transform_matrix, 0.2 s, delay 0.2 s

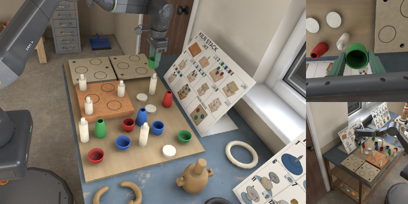R 688 248 166, 0 0 -100, -13 99 0, 47. Base. Camera 386 -615 724, 27 70 -66, 96 -25 13
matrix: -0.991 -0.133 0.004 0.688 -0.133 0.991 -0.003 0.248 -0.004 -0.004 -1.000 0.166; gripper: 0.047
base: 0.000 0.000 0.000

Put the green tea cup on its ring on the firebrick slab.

matrix: -0.991 -0.133 0.000 0.594 -0.133 0.991 -0.005 0.238 0.000 -0.005 -1.000 0.148; gripper: 0.041
